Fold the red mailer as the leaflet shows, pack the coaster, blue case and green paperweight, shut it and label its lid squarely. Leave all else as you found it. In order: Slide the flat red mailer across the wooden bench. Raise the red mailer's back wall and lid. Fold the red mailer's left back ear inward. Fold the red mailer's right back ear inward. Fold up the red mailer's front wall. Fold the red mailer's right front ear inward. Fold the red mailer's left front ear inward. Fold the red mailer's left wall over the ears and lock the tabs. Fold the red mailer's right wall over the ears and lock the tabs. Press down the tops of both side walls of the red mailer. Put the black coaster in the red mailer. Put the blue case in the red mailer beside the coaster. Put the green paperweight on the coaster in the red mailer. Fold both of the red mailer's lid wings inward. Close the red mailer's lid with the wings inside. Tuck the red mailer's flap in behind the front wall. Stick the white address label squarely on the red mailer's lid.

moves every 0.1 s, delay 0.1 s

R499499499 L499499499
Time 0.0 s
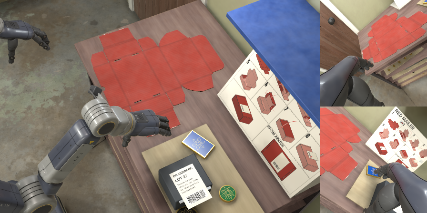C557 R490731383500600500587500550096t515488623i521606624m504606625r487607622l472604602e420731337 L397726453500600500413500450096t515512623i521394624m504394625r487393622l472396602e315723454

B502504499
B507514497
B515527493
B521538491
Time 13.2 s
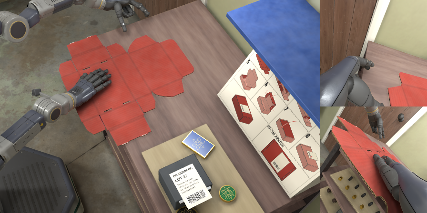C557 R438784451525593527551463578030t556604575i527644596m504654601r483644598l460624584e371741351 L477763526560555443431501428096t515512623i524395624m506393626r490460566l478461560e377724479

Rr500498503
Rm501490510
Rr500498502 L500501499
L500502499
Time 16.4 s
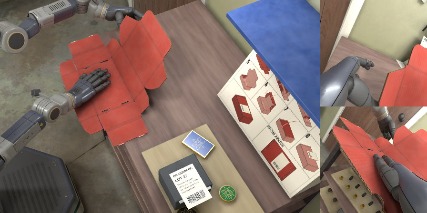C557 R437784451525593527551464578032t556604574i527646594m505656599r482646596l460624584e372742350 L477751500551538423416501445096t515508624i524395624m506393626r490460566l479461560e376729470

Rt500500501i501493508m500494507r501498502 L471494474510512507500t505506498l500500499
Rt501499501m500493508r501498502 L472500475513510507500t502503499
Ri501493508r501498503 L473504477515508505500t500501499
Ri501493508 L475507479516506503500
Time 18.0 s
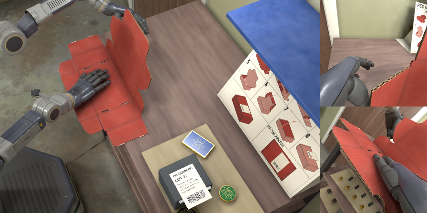C557 R437784451526593527550463578030t555604574i527644596m504654601r483644596l460624584e372742350 L475753502530568433409498458096t515510623i524395624m506393626r490460566l479461559e378725475

R499497497r499502500 L466499548501506505500
R499486496 L457502536501507506500t501501500
R502486481r500499502 L452505512501507507500t499500500
R504491464i500495505m500499501 L451508487501507507500t499500500
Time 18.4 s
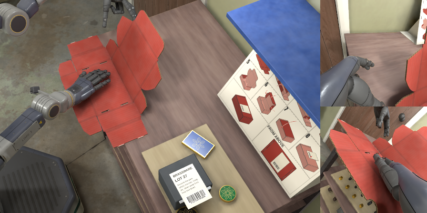C557 R438780448523594524551467579023t555604574i527637604m504648608r482646596l460624584e369741349 L457755517517571432406490467096t516512623i524395624m506393626r490460566l479461559e375722485

R503503469i499504496m500504496 L459512468501507506500
R501515484i499506494m500505495 L472514460501507506500
R501517495m500504496 L486511471
R500512498i499501498m500501498 L496505488
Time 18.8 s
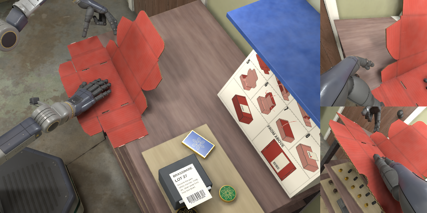C557 R438783439524594524551467579030t555604574i527645596m504655600r482645597l460624584e363739348 L444760504505573432405483474096t515512623i524395624m506393626r490460566l479461559e367732476

R500508499i500499500
R499506499i500498502m501497503
Ri500498502m501498502
Ri500499502m501498503
Rt500499501i500498503m501497504r500498503 L501499499500501500500
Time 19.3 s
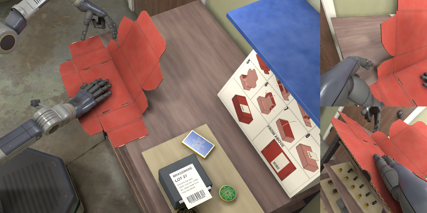C557 R439784439524594525551466579032t555604574i527646593m504656598r482646596l460624584e363739347 L444760504505573432405483475096t515512623i524395624m506393626r490460566l479461559e367732475

L508500488500502500500
Ri500495506m501496505 L517502474500503500500
Rt500500501i500495506m501496506r501497503 L505499474500500500500
Rt499500501i500494507m501496506 L484494482501496499500
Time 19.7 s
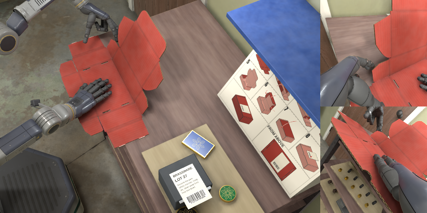C557 R439784440524594525551466579032t555604574i527646593m504656598r482646596l460624584e363739347 L448761497503573431404483478096t515512623i524395624m506393626r490460566l479461559e367733472

Rt500500501i499494507m501494508 L471492483504494499500
Ri499494507m501495506 L468493478507494500500
Ri499494507m501494507 L474494472509496501500
Rt501500500i499494507r500498502 L483495468510499501500i499502501
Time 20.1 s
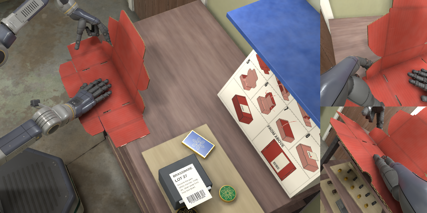C557 R439784440525593526551465579031t556604575i527645595m504655601r483645597l460624584e363739347 L436758489510578438406486468096t515512623i524393624m506393626r490460566l479461559e353740460

Ri499494507m501495505 L496495466511501501500
Rt501500499m501494506 L508495466511501502500
Rm501496504 L519498467511501503500i502504502
Rt499500500i499495505r499500500 L528504471511500503500
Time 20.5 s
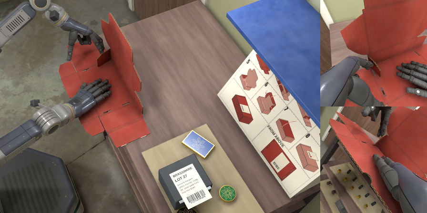C557 R439783440525593526551464578030t556604574i527643597m504653603r483643599l460624584e363739347 L436756475508588452407489465096t515512623i522394624m506393626r490460566l479461559e348742456

Rr500501499 L531511478509499503500i502501500
Rm501496503 L529515485507497503500i501499500
Rm501496503r500501499 L515496489
Rm501497502 L498470490502500500500i500498500
